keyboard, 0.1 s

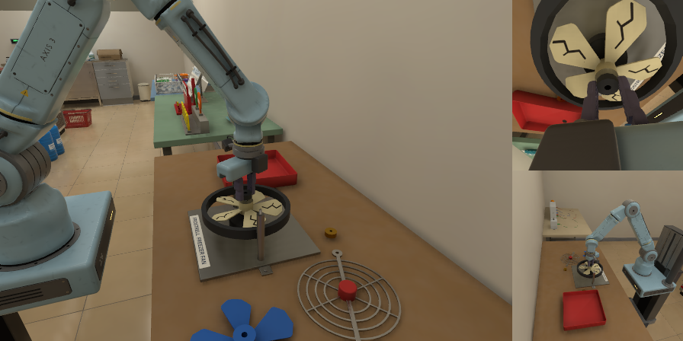R -20 319 594, 0 100 0, -67 0 -74, 27. Base. Camera 429, -1 41 91, 100 2 0

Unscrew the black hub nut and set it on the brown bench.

> a3 w1 q13 x9
